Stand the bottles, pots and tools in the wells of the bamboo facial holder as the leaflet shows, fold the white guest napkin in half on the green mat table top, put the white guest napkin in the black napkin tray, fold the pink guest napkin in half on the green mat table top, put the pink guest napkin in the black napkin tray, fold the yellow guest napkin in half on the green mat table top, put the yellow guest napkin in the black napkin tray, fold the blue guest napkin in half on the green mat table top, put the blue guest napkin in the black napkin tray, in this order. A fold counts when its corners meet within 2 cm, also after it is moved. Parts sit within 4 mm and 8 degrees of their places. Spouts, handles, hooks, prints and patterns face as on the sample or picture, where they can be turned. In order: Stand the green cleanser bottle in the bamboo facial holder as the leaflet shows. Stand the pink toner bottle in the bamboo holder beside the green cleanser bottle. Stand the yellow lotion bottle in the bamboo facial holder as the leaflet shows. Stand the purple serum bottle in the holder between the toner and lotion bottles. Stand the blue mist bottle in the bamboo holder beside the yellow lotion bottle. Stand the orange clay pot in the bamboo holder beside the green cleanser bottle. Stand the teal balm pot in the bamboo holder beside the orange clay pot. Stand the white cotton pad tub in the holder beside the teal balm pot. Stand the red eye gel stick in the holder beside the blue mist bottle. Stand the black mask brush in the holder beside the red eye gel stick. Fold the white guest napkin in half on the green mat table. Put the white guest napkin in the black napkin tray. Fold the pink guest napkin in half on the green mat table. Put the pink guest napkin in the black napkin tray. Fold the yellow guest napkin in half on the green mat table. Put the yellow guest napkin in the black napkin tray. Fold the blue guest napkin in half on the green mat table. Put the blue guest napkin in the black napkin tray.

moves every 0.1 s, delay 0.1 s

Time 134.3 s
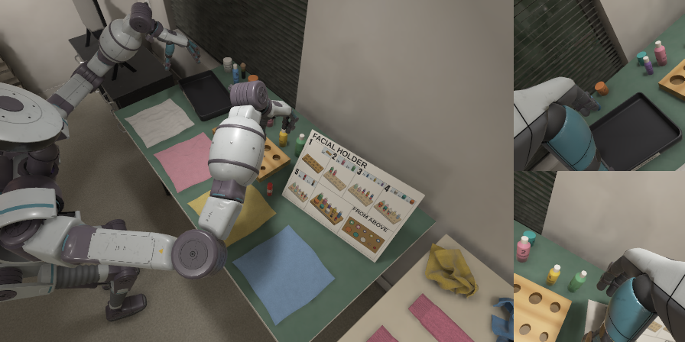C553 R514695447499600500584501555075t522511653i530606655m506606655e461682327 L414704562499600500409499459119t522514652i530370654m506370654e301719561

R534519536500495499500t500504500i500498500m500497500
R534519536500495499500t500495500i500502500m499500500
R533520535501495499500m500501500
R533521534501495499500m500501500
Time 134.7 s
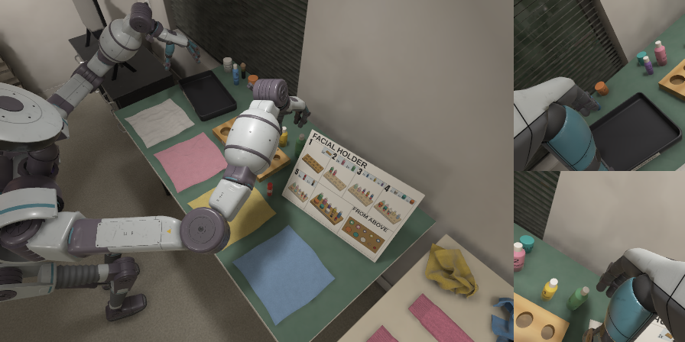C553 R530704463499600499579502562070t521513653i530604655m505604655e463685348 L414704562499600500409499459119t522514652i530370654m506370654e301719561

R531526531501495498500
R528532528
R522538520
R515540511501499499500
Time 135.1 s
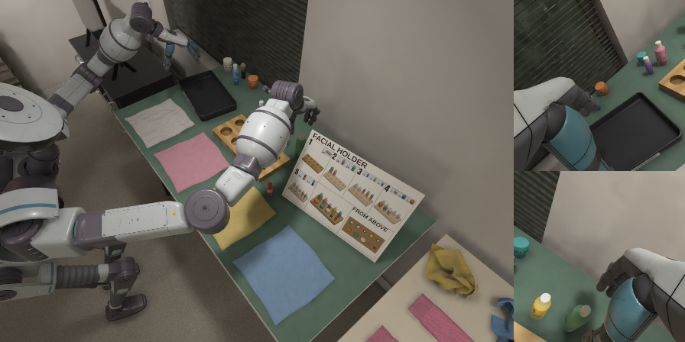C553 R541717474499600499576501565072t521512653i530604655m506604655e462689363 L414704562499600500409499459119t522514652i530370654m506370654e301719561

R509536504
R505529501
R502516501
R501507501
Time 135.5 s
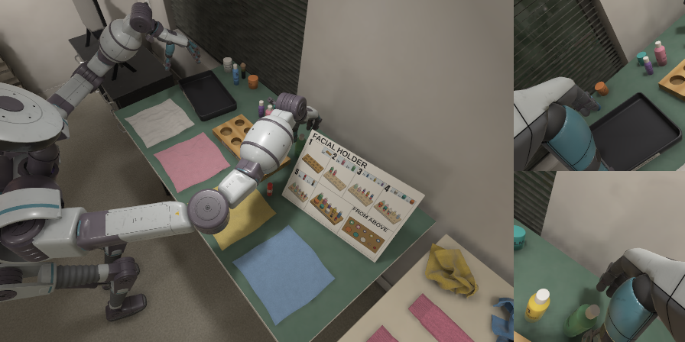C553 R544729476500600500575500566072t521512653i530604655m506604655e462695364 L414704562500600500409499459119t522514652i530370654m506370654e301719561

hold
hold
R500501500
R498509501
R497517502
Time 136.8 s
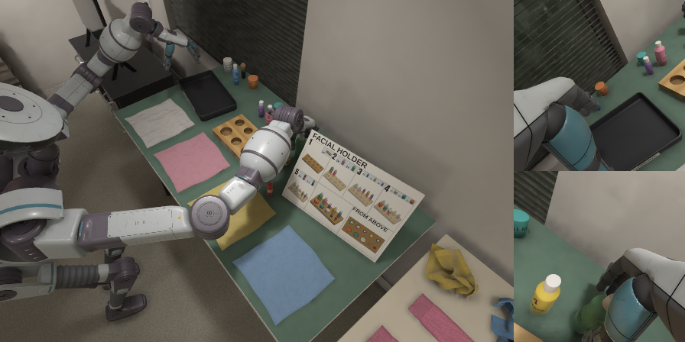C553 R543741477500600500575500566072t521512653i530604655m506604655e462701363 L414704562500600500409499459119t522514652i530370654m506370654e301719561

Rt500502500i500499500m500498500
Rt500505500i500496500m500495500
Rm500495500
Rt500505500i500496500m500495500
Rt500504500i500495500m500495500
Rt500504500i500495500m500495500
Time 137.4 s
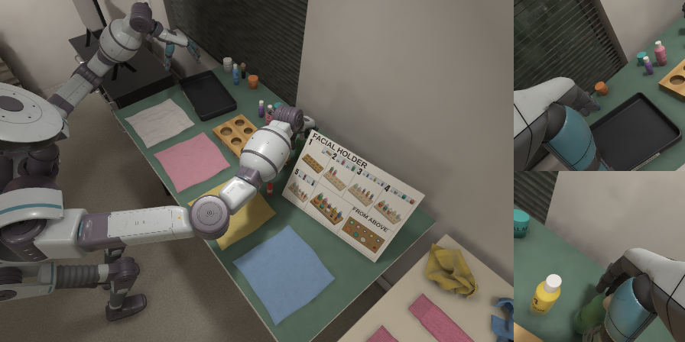C553 R543741477500600500575500566063t522517653i530600655m506599655e462701363 L414704562500600500409499459119t522514652i530370654m506370654e301719561

Rt500503500i500495500m500495500
Rt500504500i500494500m500495500
Rt500504500i500494500m500495500
Rt500504500i500494500m500495500
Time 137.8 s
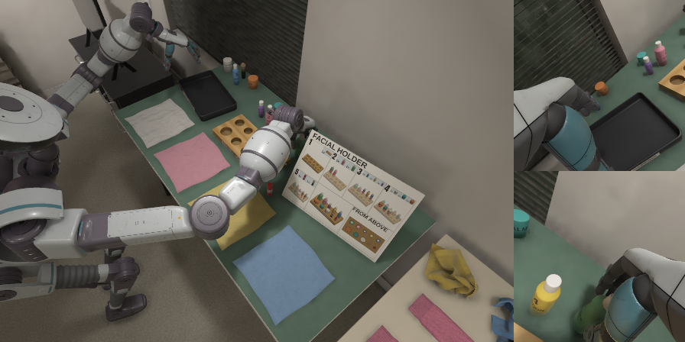C553 R543741477500600500575500566051t522521653i530593655m506592655e462701363 L414704562500600500409499459119t522514652i530370654m506370654e301719561

Rt500504500i500494500m500495500
Rt500504500i500494500m500495500
Rt500504500i500493500m500495500
Rt499504500i500493500m500495500
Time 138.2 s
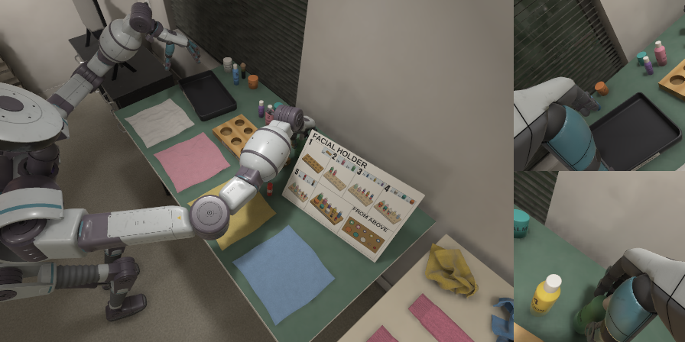C553 R543741477500600500575500566041t522525653i530587655m506587655e462701363 L414704562500600500409499459119t522514652i530370654m506370654e301719561

Rt499500500i500499500m500498500
Rt500506499i500496498m500499499
Rt501512498i500493498m500498499
Rt502516497i500490497m500496498
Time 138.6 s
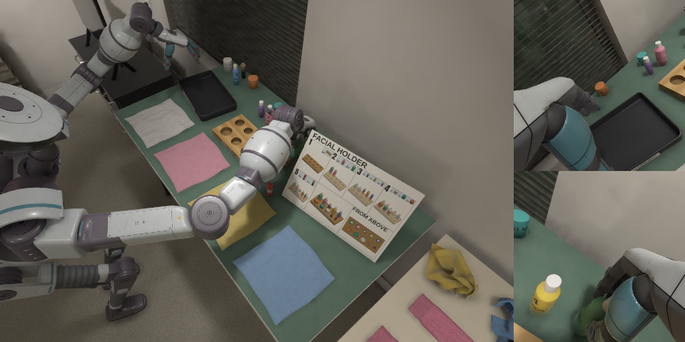C553 R543741477500600500575500566038t521526653i530584655m506584655e462701363 L414704562500600500409499459119t522514652i530370654m506370654e301719561

hold
Rt501515497i500489497m500495498
hold
hold
R500488500
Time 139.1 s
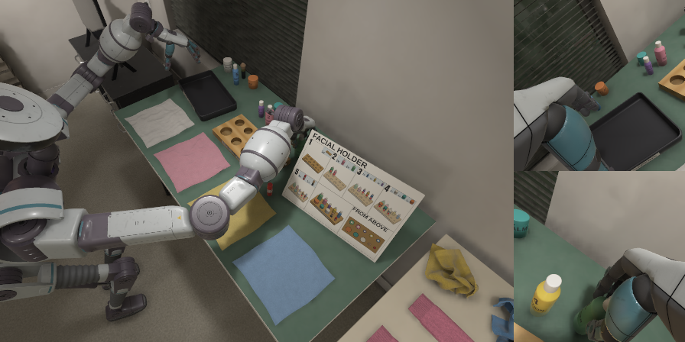C553 R543741477500600500575500566035t522528653i530583654m505584654e462701363 L414704562500600500409499459119t522514652i530370654m506370654e301719561

R499475499500501500500
R494461498500502500500
R486458495500505500500
R475468492500510500500
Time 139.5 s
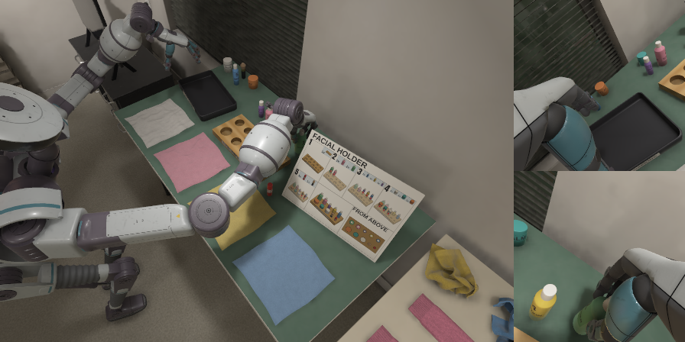C553 R540728476500600500577500563035t522528653i530583654m505584654e462695361 L414704562500600500409499459119t522514652i530370654m506370654e301719561

R466483489500515500500
R461494487499518501500
R461495488499519501500
R460495491499519501500
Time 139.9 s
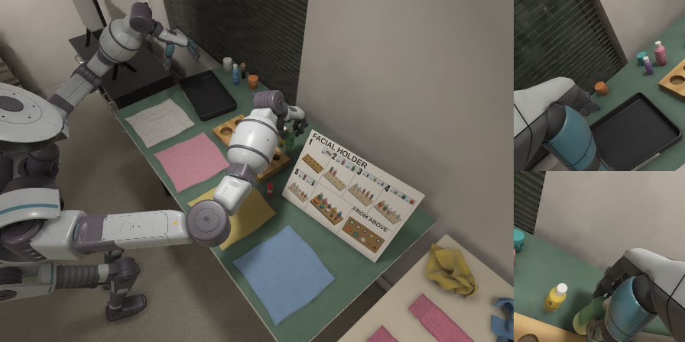C553 R526723471500600500590500544035t522528653i530583654m505584654e463692352 L414704562500600500409499459119t522514652i530370654m506370654e301719561

R459496496500518500500
R459496504500518500500
R461498512499519501500
R465499521499519501500
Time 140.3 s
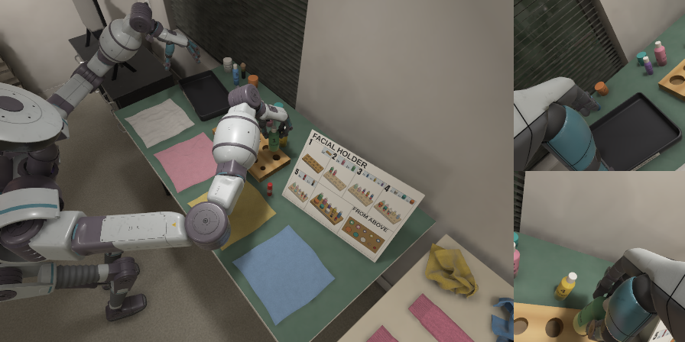C553 R512721471501600501598499522035t522528653i530583654m505584654e463691351 L414704562500600500409499459119t522514652i530370654m506370654e301719561

R469500528499519501500
R473500534499519501500
R476500536499519501500
R477500537499518500500e487485554
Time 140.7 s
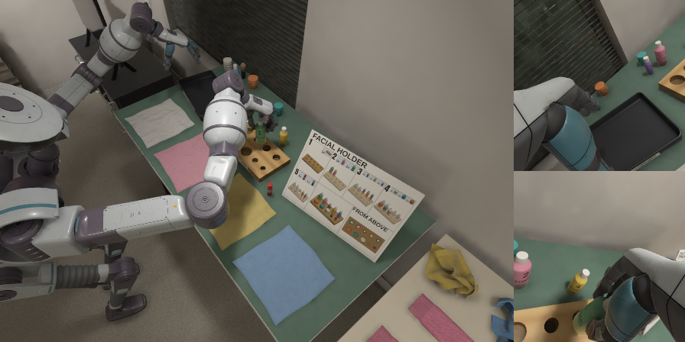C553 R499722484500600501600500492035t522528653i530583654m505584654e460688372 L414704562499600500409499459119t522514652i530370654m506370654e301719561

R478500537499518500500e483473552
R478500536499518500500e480469551
R478499536500519500500e476468552
R478501536500519499500e472472554
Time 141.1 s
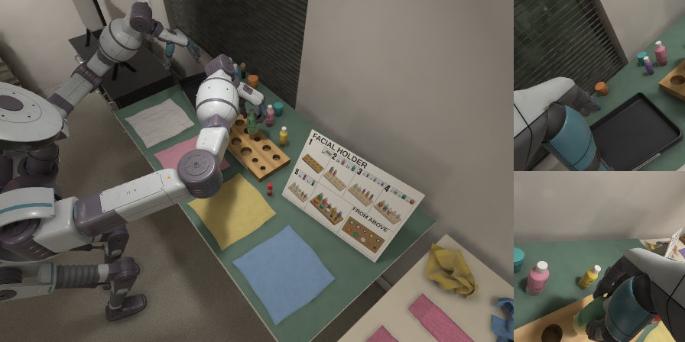C553 R490722499499600500594501466035t522528653i530583654m505584654e453677393 L414704562499600500409499459119t522514652i530370654m506370654e301719561

R479498536500518499500e470481555
R479499536500518500500t502515497i499490498m501495499e467494555 Le500501500
R479503535500518500500
R482504532500515499500
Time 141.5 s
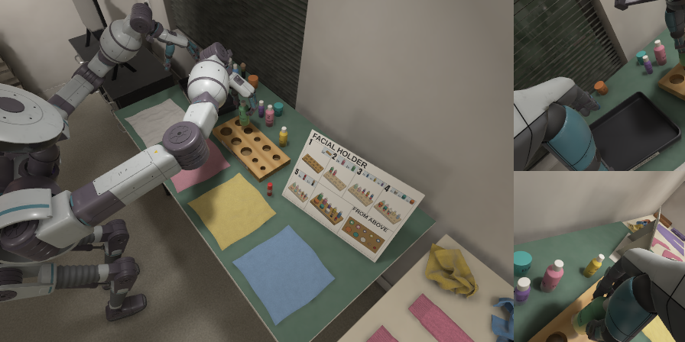C553 R481722514499600501582501443035t522528653i530583655m506584654e440673415 L414703562500600500409499459119t522514652i530370654m506370654e301719561

R484514525499511499500
R491519515
R497520506500502500500
R501513499
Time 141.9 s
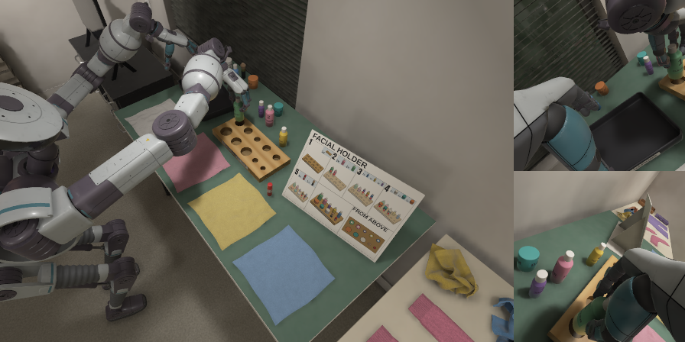C553 R477728521500600499576500435035t522528653i530583655m506584654e432677426 L414704562500600500409499459119t522514652i530370654m506370654e301719561

hold
R499500499
hold
hold
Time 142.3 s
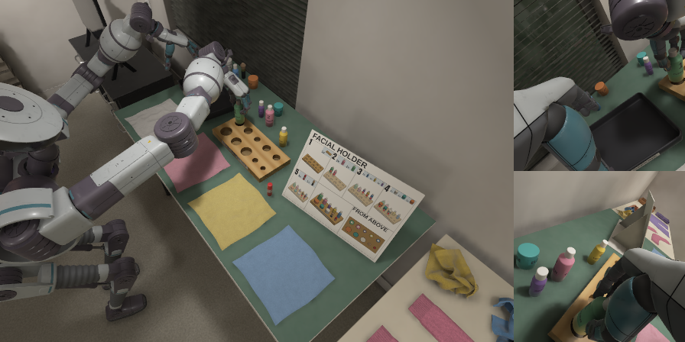C553 R477730520500600500576500435035t522528653i530583655m506584654e433678426 L414704562500600500409499459119t522514652i530370654m506370654e301719561

R500502499
R500504498
R500505498
R500505499
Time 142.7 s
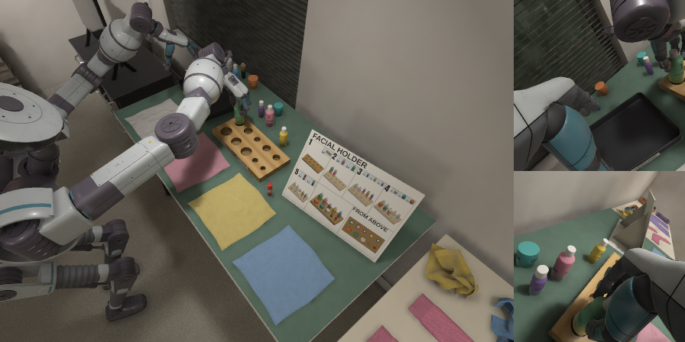C553 R477732520500600500576500435035t522528653i530583655m506584654e433679425 L414704562500600500409499459119t522514652i530370654m506370654e301719561

hold
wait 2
R500500500
R499501501
R499502501
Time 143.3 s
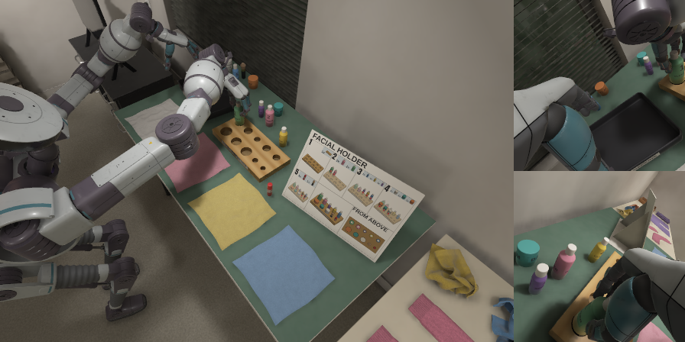C553 R477733520500600500576500435035t522528653i530583655m506584654e433680425 L414704562500600500409499459119t522514652i530370654m506370654e301719561

R499503500
R500504500
R500505500
R500505500
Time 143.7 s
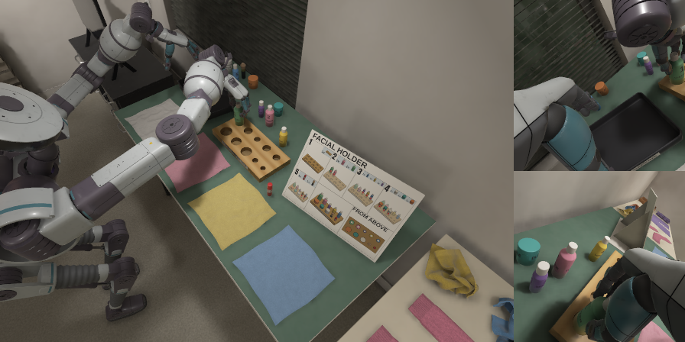C553 R477734520500600500576500435035t522528653i530583655m506584654e433681425 L414704562500600500409499459119t522514652i530370654m506370654e301719561

R500505500
R500505500
R500505500
R500506500
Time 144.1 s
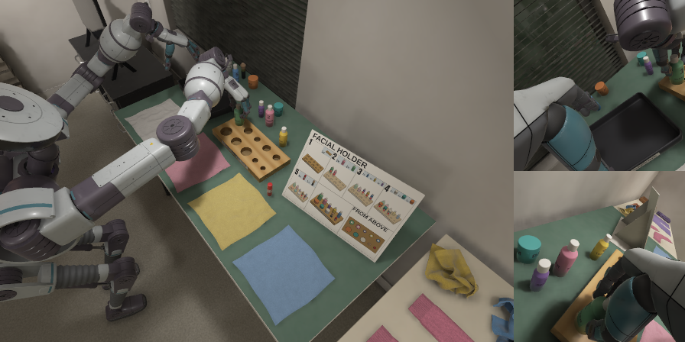C553 R477737520500600500576500435035t522528653i530583655m506584654e434682425 L414704562500600500409499459119t522514652i530370654m506370654e301719561

R500506500
R500505500
R499504500
R500500500
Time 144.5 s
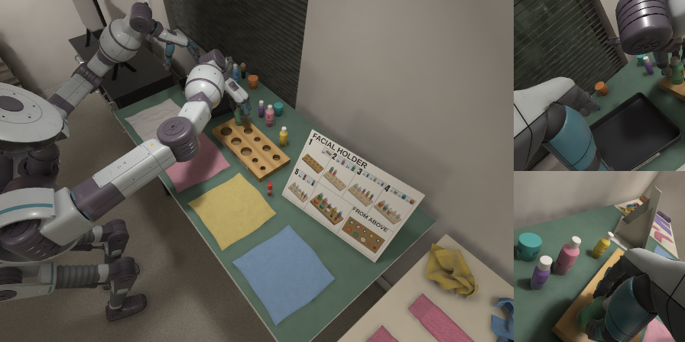C553 R477738520500600500576500435035t522528653i530583655m506584654e434683425 L414704562500600500409500459119t522514652i530370654m506370654e301719561

R500499500
hold
hold
hold
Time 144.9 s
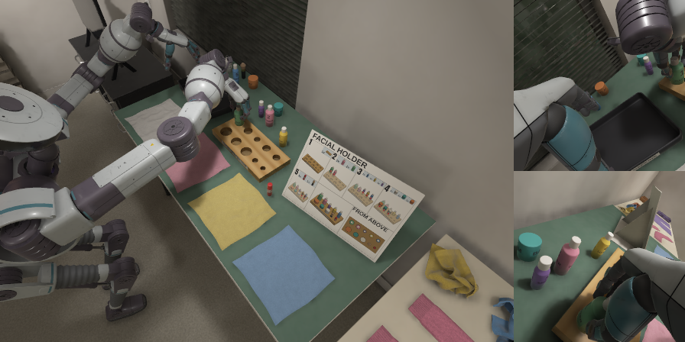C553 R477738520500600500576500435035t522528653i530583655m506584654e434683425 L414704562500600500409499459119t522514652i530370654m506370654e301719561

hold
R500500500
R500501500
R500502499
R500503499
R500504500
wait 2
R500500500
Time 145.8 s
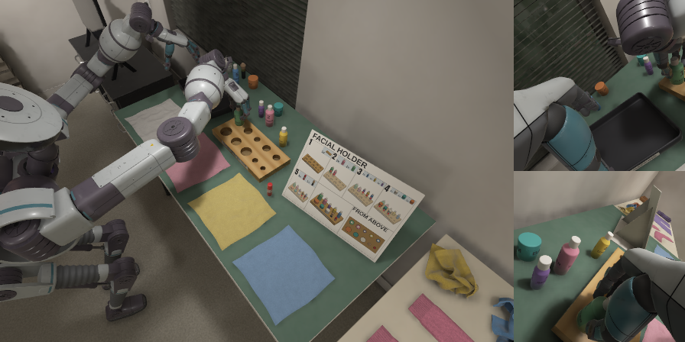C553 R477738520500600500576500435035t522528653i530583655m506584654e434683425 L414704562500600500409500459119t522514652i530370654m506370654e301719561

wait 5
R500501500t500507499i500495499m500498499
Rt500499500i500499500m500499500
Ri500501500m500501500
hold
Rt500500499i500501500m500502500
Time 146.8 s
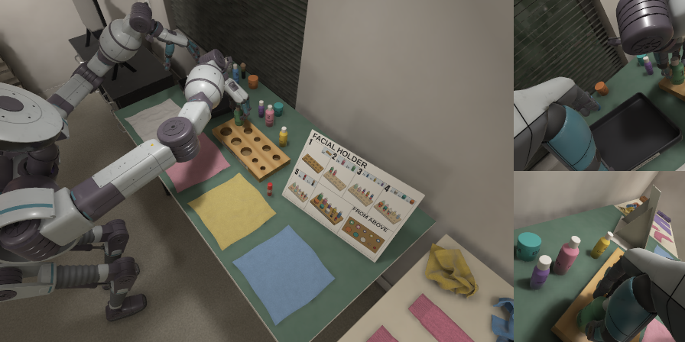C553 R477738520500600500576500435038t522526653i530584655m506585655e434683425 L414704562500600500409500459119t522514652i530370654m506370654e301719561

Rt500499500i500501500
Rt500496500i500505500m500506500
Rt500492500i500513499m500509500
Rt499490500i500514499m500511500
Rt499489500i500513500m500511500
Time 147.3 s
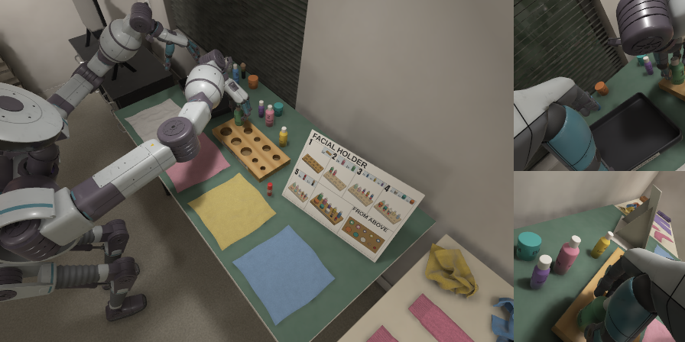C553 R477739520500600500576500435052t522521653i530593655m506592655e434683425 L414704562500600500409499459119t522514652i530370654m506370654e301719561

Rt499493500m500508500
Rt500497500
Rt500501500
hold
Rt500501500
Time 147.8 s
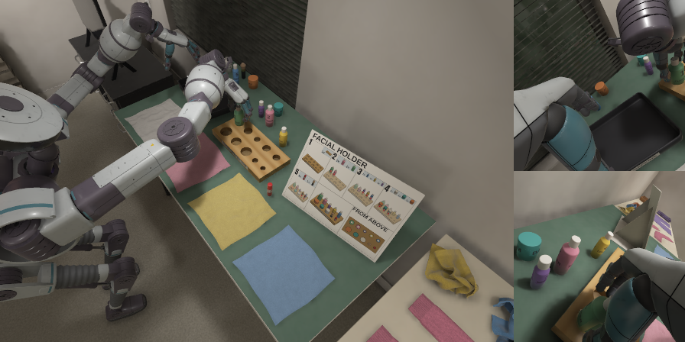C553 R477739520500600500576500435068t521514653i530602655m506602655e434683425 L414704562500600500409499459119t522514652i530370654m506370654e301719561

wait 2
R500488500
R500475500
R501459500
R502453500500499499500
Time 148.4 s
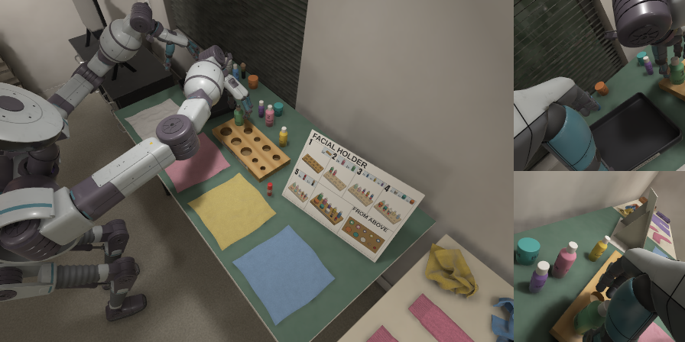C553 R477730520500600500576500435068t521514653i530602655m506602655e433678425 L414704562500600500409499459119t522514652i530370654m506370654e301719561

R507459501500495499500
R512472502500490500500
R515486502500486500500
R515493502500483500500
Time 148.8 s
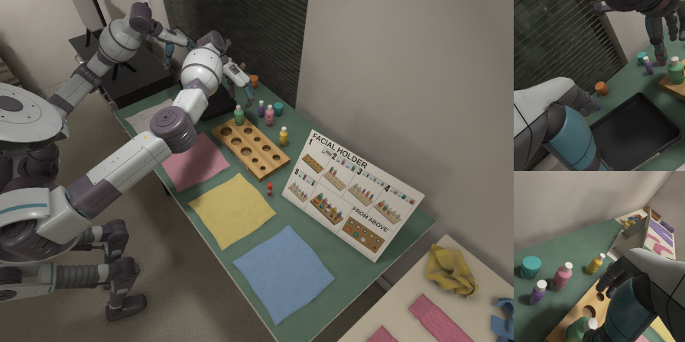C553 R481717521500600500583500445068t521514653i530602655m506602655e433670423 L414704562500600500409500459119t522514652i530370654m506370654e301719561

R514498501500482500500
R514498501500482500500
R514500501501482500500
R513500502501482500500
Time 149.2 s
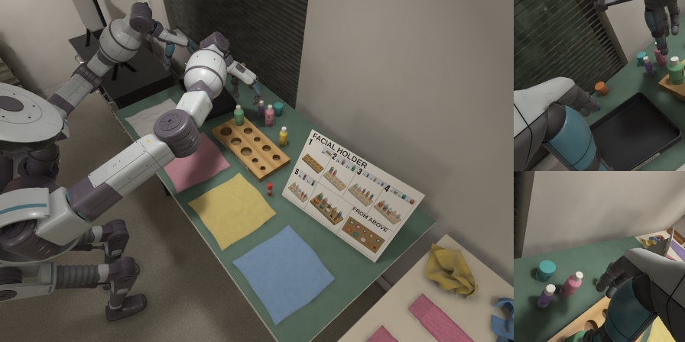C553 R486716521500600499593499464068t521514653i530602655m506602655e437669418 L414704562500600500409500459119t522514652i530370654m506370654e301719561

R514501501501482500500
R514501502501482500500
R514501502501481500500
R514501502500481500500
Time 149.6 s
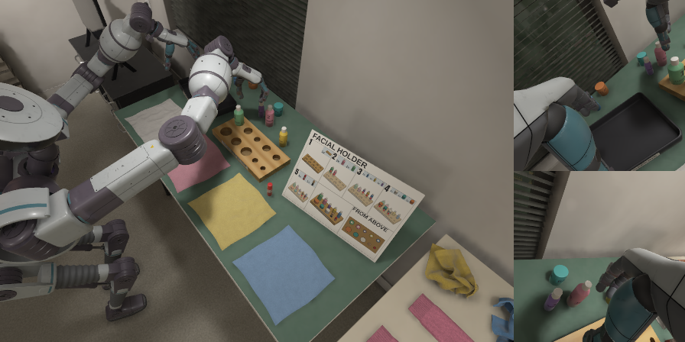C553 R491717522500600500599500490068t521514653i530602655m506602655e442669411 L414704562500600500409500459119t522514652i530370654m506370654e301719561

R514500501500482500500
R514500501501482500500
R513500501501482500500
R513501501501482500500
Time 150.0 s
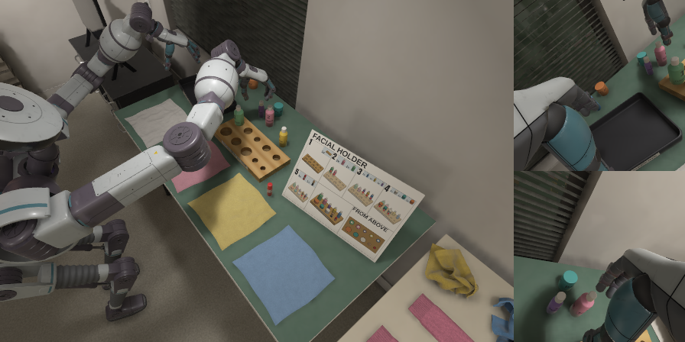C553 R497717522501600499599499516068t521514653i530602655m506602655e446670405 L414704562500600500409500459119t522514652i530370654m506370654e301719561

R513501502501482500500
R514502502501482500500
R514502502500482500500
R514503502500482501500
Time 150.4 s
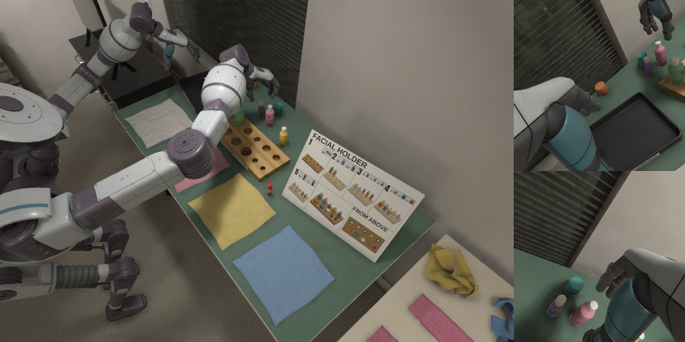C553 R503717523501600499590499544068t521514653i530602655m506602655e449673399 L414704562500600500409500459119t522514652i530370654m506370654e301719561

R514504501501482500500
R513508501501483500500
R513519502500489500500
R512529503
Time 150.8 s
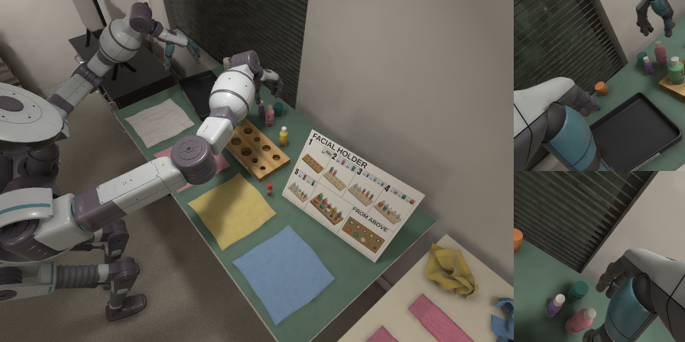C553 R509720524501600500578500562068t521514653i530602655m506602655e451677398 L414704562500600500409500459119t522514652i530370654m506370654e301719561

R509532503
R505525501501500500500
R502513500
R500505499
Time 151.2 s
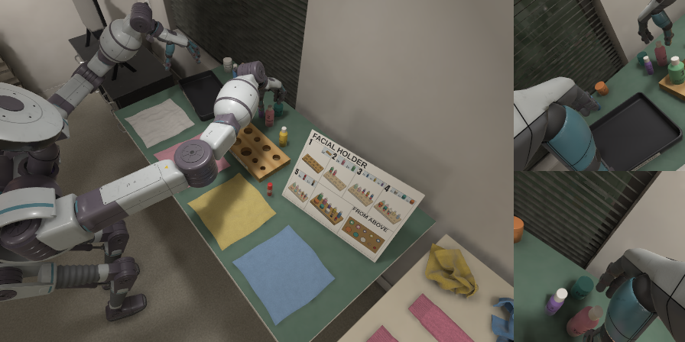C553 R511731525500600500578500563068t521514653i530602655m506602655e451683399 L414704562500600500409499459119t522514652i530370654m506370654e301719561

hold
hold
R500509501
R501517501
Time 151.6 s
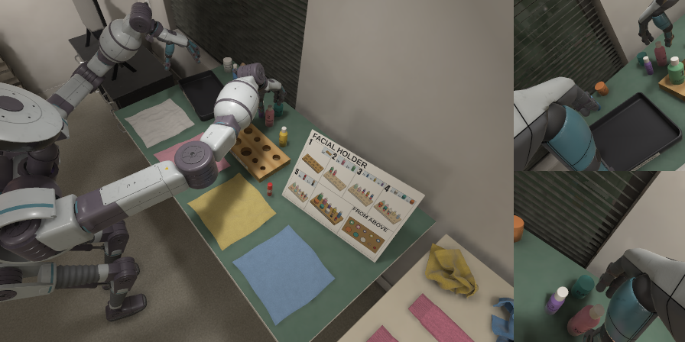C553 R511732525501600500578499563068t521514653i530602655m506602655e451684398 L414704562500600500409500459119t522514652i530370654m506370654e301719561

R501523501
R501522501
R500520501
R500515500
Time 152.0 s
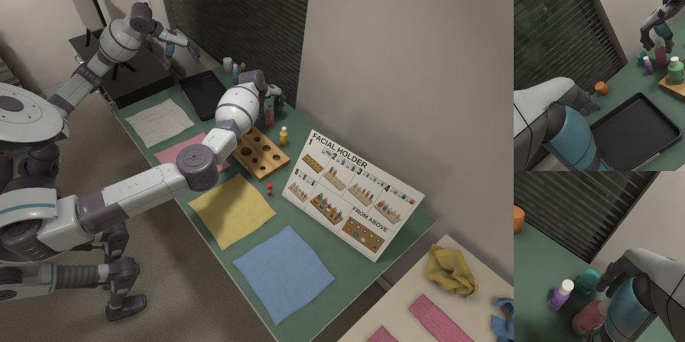C553 R511740525500600500578500563068t521514653i530602655m506602655e451687399 L414704562500600500409499459119t522514652i530370654m506370654e301719561

R500508500
hold
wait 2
Rt500504500i499497500m500496500
Rt500505500i499495500m500495500
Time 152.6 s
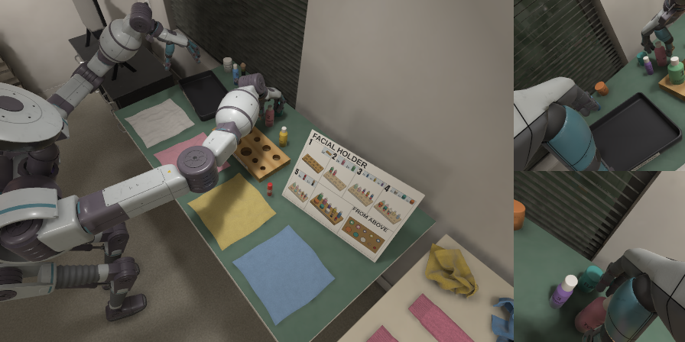C553 R511743525500600500578499563068t521514653i530602655m506602655e451689399 L414704562500600500409499459119t522514652i530370654m506370654e301719561

Rt500505500m500495500
Rt500504500i500495500m500495500
Rt500504500i500494500m500495500
Rt500504500i500494500m500495500
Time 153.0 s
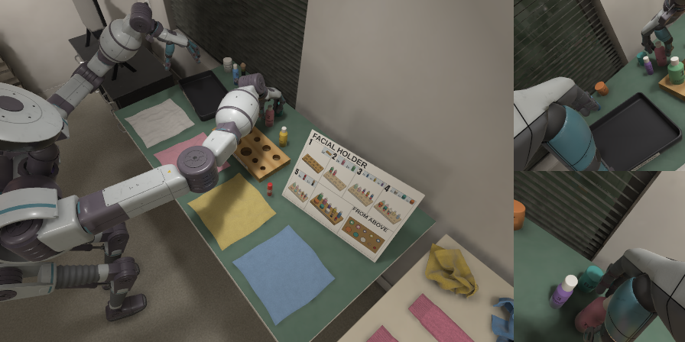C553 R511743525500600500578499563058t521519653i529597655m506596655e451689399 L414704562500600500409499459119t522514652i530370654m506370654e301719561

Rt500504500i500494500m500495500
Rt500504500i500494500m500495500
Rt500504500i500494500m500495500
Rt500504500i500494500m500495500
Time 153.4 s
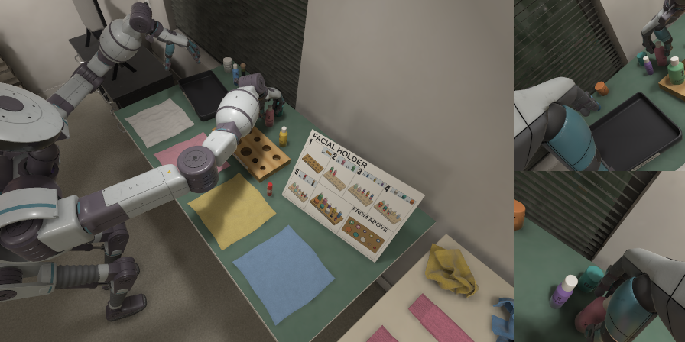C553 R511743525500600500578499563045t521524653i529589655m506589655e451689399 L414704562500600500409499459119t522514652i530370654m506370654e301719561

Rt500504500i500493500m500495500
Rt500504500i500493500m500495500
Rt500504500i500493500m500495500
Rt500499500i500499499m500495500
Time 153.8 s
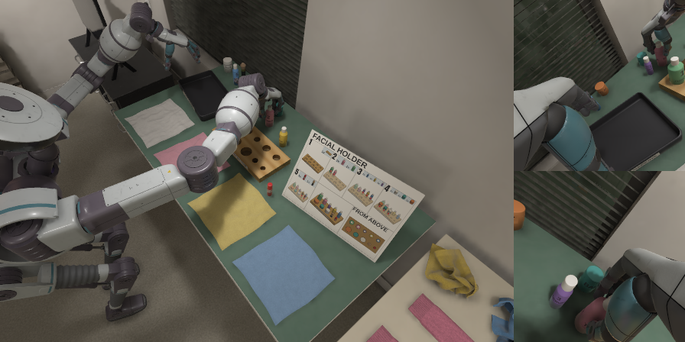C553 R511743525500600500578499563035t521527653i529582655m506583655e451689399 L414704562500600500409499459119t522514652i530370654m506370654e301719561

Rm500498500
Rt500507499i500494498m500499499
Rt501513498i500491499m500498499
Ri500491499
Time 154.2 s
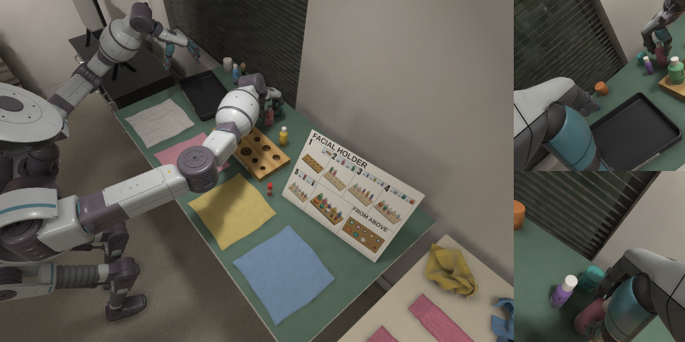C553 R511743525500600500578499563034t521527653i530580654m506581655e451689399 L414704562500600500409499459119t522514652i530370654m506370654e301719561

Rt501512498m500497499
Ri500491498
hold
Rt502512498
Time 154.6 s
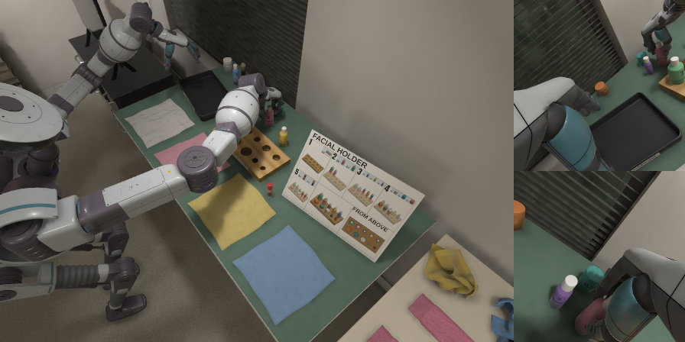C553 R511743525500600500578499563032t521528653i530579655m506581655e451689399 L414704562500600500409499459119t522514652i530370654m506370654e301719561

hold
R500495500t502513498i499491497
R500484500
R498471498m500497499
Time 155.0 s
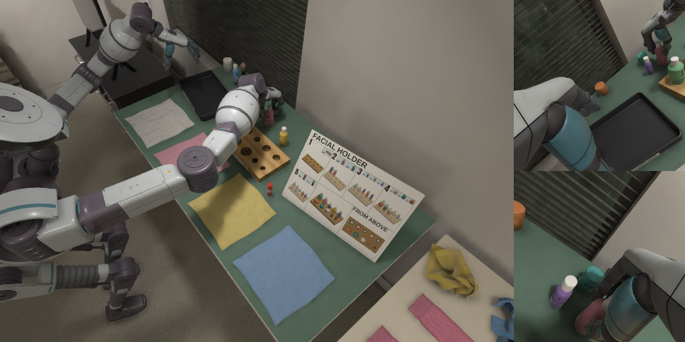C553 R511740525500600500578500563032t521528653i530579655m506581654e451688399 L414704562499600500409499459119t522514652i530370654m506370654e301719561

R494460496500502500500t502514497i500490497
R488463492500506500500t502515497i500489497m500496499
R482477488500512500500
R480492484500516500500
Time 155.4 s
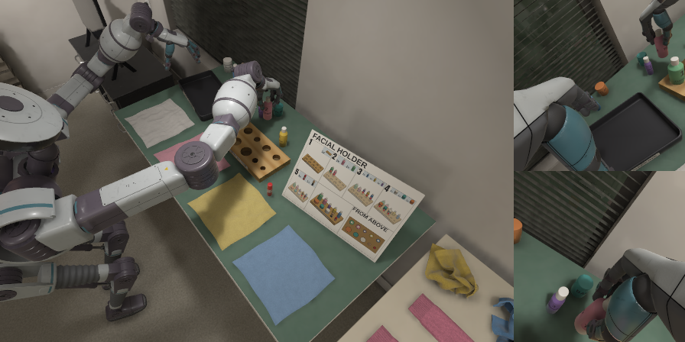C553 R507727522501600501583499556031t521528653i530579655m506581655e452680395 L414704562500600500409500459119t522514652i530370654m506370654e301719561

R479498483499517500500t502515497
R478498484499517501500
R477498484499518501500
R477498484500518500500e501494495
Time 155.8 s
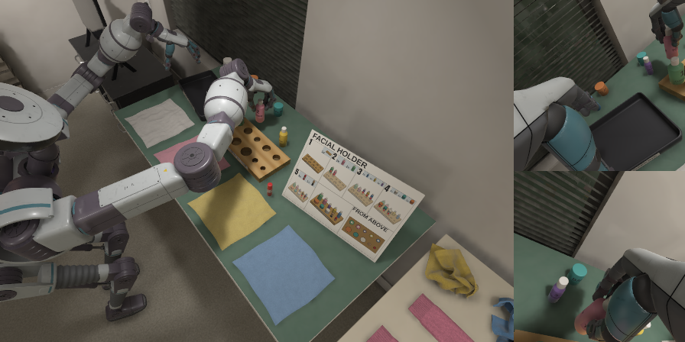C553 R499727516501600501593499538031t521529653i530579655m506581655e454676391 L414704562500600500409499459119t522514652i530370654m506370654e301719561

R477498484499517500500e500495497
R479501484499516501500
R480504485499514501500
R485510489499510500500
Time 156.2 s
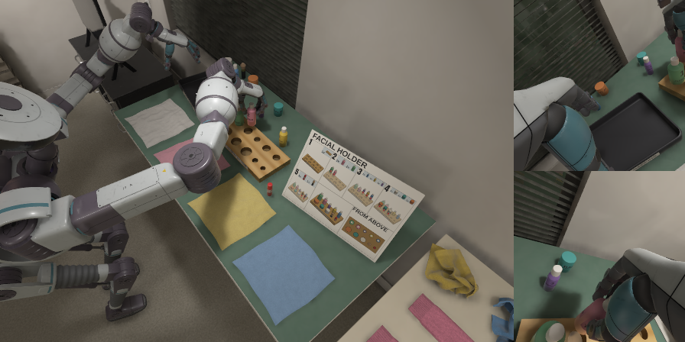C553 R490726510501600501599499515031t521529653i530579655m506581655e454674389 L414704562500600500409499459119t522514652i530370654m506370654e300718561

R491516494499505500500
R497516498
hold
hold
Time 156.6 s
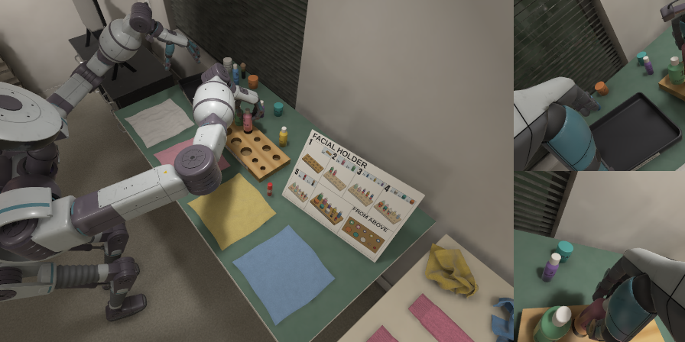C553 R487732508501600500600499508031t521529653i530579655m506581655e454676388 L414704562500600500409499459119t522514652i530370654m506370654e300718561

hold
R500500500
hold
hold
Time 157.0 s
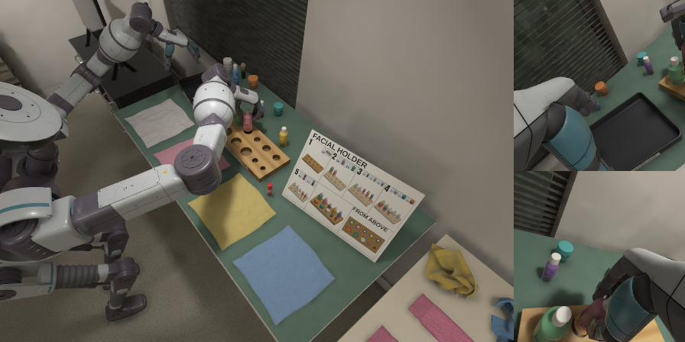C553 R487732508501600500600499508031t521529653i530579655m506581655e454676388 L414704562500600500409499459119t522514652i530370654m506370654e300718561

R500500500
R500500500
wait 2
R500502499
R499504499
R500505499
